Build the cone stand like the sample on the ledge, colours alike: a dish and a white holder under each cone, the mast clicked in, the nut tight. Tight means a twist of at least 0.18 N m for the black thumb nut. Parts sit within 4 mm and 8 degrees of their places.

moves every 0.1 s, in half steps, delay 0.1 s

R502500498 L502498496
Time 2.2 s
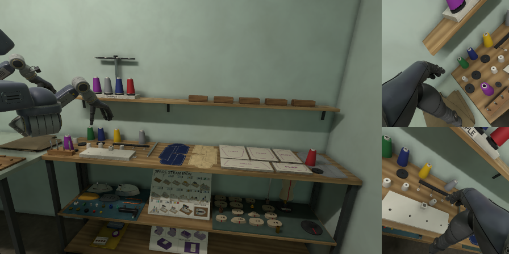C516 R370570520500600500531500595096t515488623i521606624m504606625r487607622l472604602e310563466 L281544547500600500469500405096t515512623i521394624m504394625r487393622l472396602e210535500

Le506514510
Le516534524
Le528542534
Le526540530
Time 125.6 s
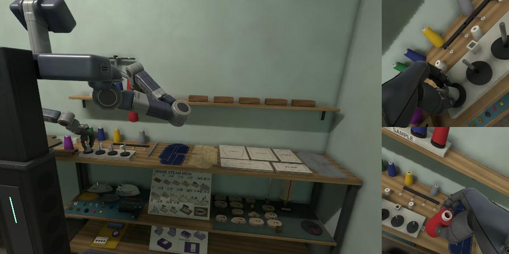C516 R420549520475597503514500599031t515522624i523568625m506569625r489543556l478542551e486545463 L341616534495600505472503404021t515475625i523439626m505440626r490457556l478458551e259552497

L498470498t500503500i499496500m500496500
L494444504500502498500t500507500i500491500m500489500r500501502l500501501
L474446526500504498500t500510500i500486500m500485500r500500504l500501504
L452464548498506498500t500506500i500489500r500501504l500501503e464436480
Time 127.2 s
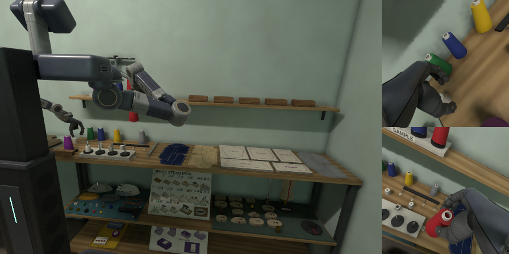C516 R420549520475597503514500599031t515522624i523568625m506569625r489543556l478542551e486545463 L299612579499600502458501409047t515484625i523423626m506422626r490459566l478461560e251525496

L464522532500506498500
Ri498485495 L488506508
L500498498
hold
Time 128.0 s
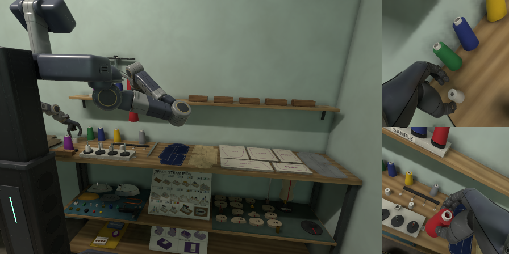C516 R419549520475597503514500599031t515522624i523568625m506569625r489543556l478542551e486545463 L291616587501600501455502411047t515484625i523423626m506422626r490460566l478461560e253537496

L502536496t500494500i500506500m500506500e510520508
L500522498t500495500i500506500m500507500
L500510498500500502500t500495500i500506500m500506500
Lt500495499i500506499m500507499
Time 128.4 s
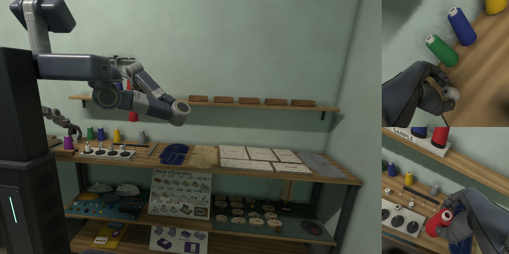C516 R419549520475597503514500599031t515522624i523568625m506569625r489543556l478542551e486545463 L291623587501600502456502410035t515478625i523428626m506429626r490460566l478461560e254541496

L500498498500500500500t500494499i500506499m500507499
Lt500495500i500505500m500506500
Lt500499500i500499500m500501500
Lt501488497i500504499m500504498r500500499l500500499
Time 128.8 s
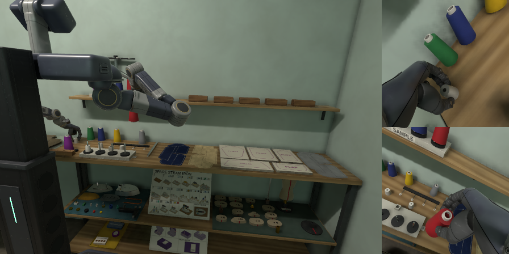C516 R419549520475597503514500599031t515522624i523568625m506569625r489543556l478542551e486545463 L291624587501600502456502410023t515474624i523435625m506436626r490460566l478461560e254541496

Lt502476492i499509497m499510495r500500497l501500497
Lt503469488i498515495m499514493
Lt503472489m499514493r500500497l501499497
Lt503471489i498517495m500516493r500500497l501499497
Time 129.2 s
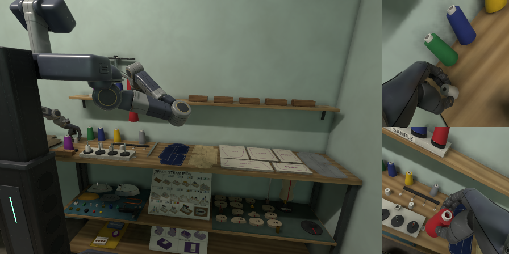C516 R419549520475597503514500599031t515522624i523568625m506569625r489543556l478542551e486545463 L291624587501600502456502410020t515471624i524435625m506437625r490460563l479461557e254541496

Li498517494
Lr500500497l500500498
L502496496r500500497l500500498
L510478490
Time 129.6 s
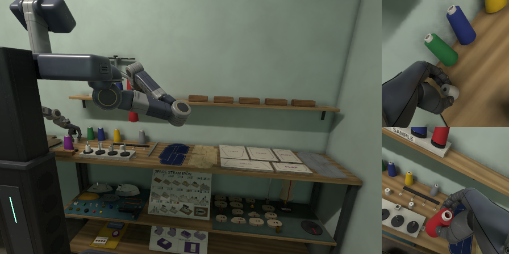C516 R419549520475597503514500599031t515522624i523568625m506569625r489543556l478542551e486545463 L291624587501600502456502410019t515471624i524436625m507437625r490460560l479460555e254541496

L520456482500498500500i497515495r500499498l500499498
L540450466500496500500
L562452453500494500500e498410512
L572458443500494500500r499499499l500499499
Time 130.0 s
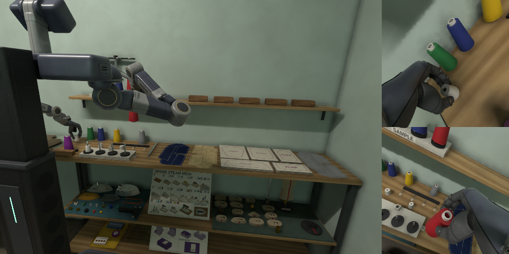C516 R419549520475597503514500599031t515522624i523568625m506569625r489543556l478542551e486545463 L296617583501600502457502410019t515471624i524436625m507437625r490459558l479459552e252533496

L577464439498494500500
L579470437
L577472437500494498500r500499499
L577474437500492498500
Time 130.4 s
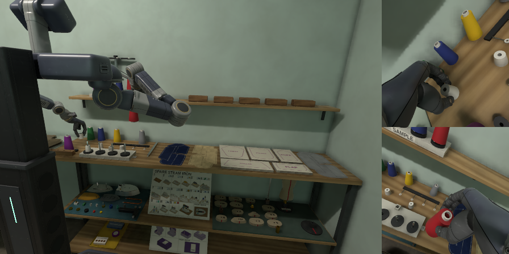C516 R420549520475597503514500599031t515522624i523568625m506569625r489543556l478542551e486545463 L312609570500600502460501408020t515471624i524436625m507437625r490458557l478458551e253518498

L577474439500494500500
L577476441500494500500e514526518
L579478439500494500500e522524528
L579480437500496500500e528526534
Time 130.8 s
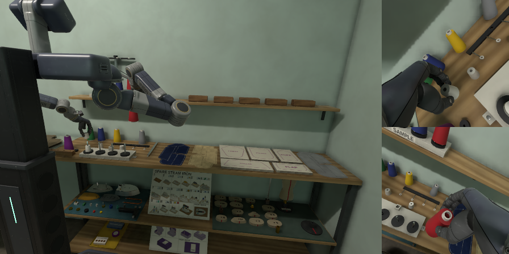C516 R419549520475597503514500599031t515522624i523568625m506569625r489543556l478542551e486545463 L329604557500600502465502406020t515471624i524436625m507437625r490458556l478458551e253525498

L577482437500496500500e540528542
L577482437498494500500e548524550
L579486437498494500500e562530557
L579494437500494500500e574534559
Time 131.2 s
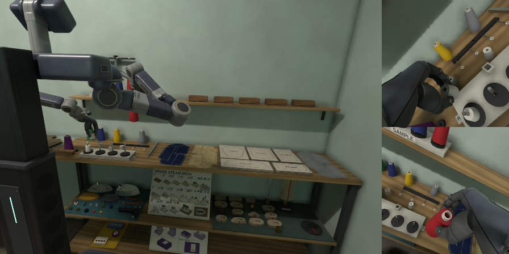C516 R419549520475597503514500599031t515522624i523568625m506569625r489543556l478542551e486545463 L346599544500600502469502405020t515471624i524436625m507437625r490458556l478458551e261531507

L572502443500496500500e578534553
L542502464500498500500
L512502486
Lt504470489
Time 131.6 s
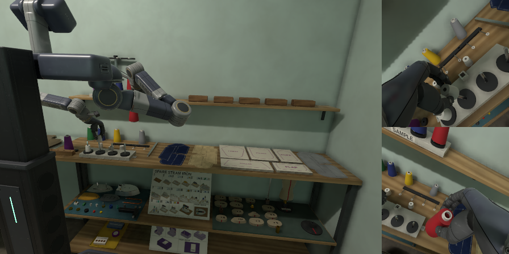C516 R420549520475597503514500599031t515522624i523568625m506569625r489543556l478542551e486545463 L360599533500600502472502404020t515471624i524436625m507437625r490458556l478458551e275537517

hold
L498498498
hold
L498500498
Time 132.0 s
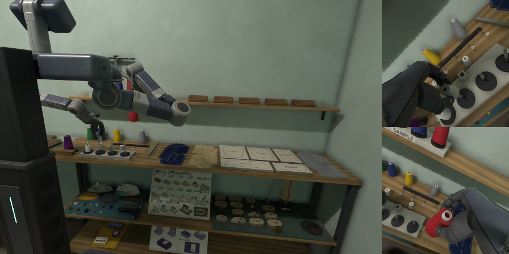C516 R419549520475597503514500599031t515522624i523568625m506569625r489543556l478542551e486545463 L360599532501600502472502404020t516471624i524436625m507437625r490458556l478458551e275537517

L494504498
L494508496
L496510496
L498510498
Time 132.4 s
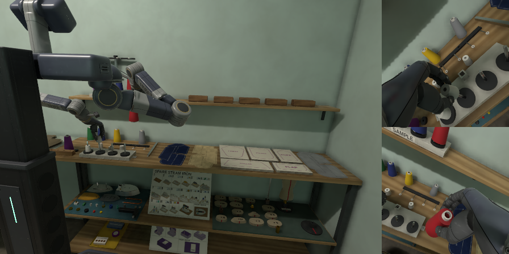C516 R420549520475597503514500599031t515522624i523568625m506569625r489543556l478542551e486545463 L360600532500600502472502404020t516471624i524436625m507437625r490458556l478458551e274538517

L498510498
L498508498
hold
hold
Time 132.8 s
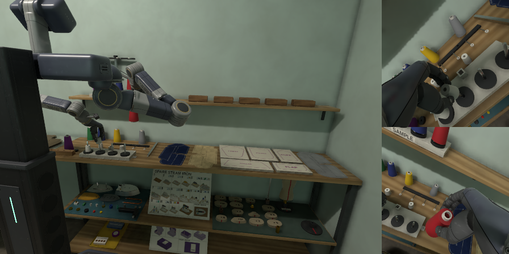C516 R420549520475597503514500599031t515522624i523568625m506569625r489543556l478542551e486545463 L359602532500600502472502404020t516471624i524436625m507437625r490458556l478458551e274539516

hold
hold
hold
L498498500
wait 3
